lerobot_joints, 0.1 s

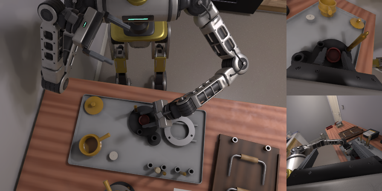R joints 68 20 -2 143 -90 99 40, 278 -61 391, 38 88 -29, 90 -42 -11, 110. L joints 53 39 -63 103 -90 53 -35, 448 15 37, 10 -76 -64, -99 -13 0, 47. Torso joints 412. Base. Camera 618 10 979, -29 0 -96, 3 100 -1
{"right_j1.pos": 68.3, "right_j2.pos": 20.0, "right_j3.pos": -1.6, "right_j4.pos": 142.8, "right_j5.pos": -89.7, "right_j6.pos": 99.5, "right_j7.pos": 39.9, "right_grip.pos": 100, "left_j1.pos": 52.6, "left_j2.pos": 39.4, "left_j3.pos": -63.1, "left_j4.pos": 102.5, "left_j5.pos": -90.3, "left_j6.pos": 53.1, "left_j7.pos": -35.4, "left_grip.pos": 43, "t1.pos": 412.1, "forward.pos": 0.0, "left.pos": 0.0, "turn_left.pos": 0.0}

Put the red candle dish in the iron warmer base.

{"right_j1.pos": 68.3, "right_j2.pos": 20.0, "right_j3.pos": -1.6, "right_j4.pos": 142.8, "right_j5.pos": -89.7, "right_j6.pos": 99.5, "right_j7.pos": 39.9, "right_grip.pos": 100, "left_j1.pos": 52.6, "left_j2.pos": 39.5, "left_j3.pos": -63.1, "left_j4.pos": 102.5, "left_j5.pos": -90.3, "left_j6.pos": 53.1, "left_j7.pos": -35.4, "left_grip.pos": 53, "t1.pos": 412.1, "forward.pos": 0.0, "left.pos": 0.0, "turn_left.pos": 0.0}
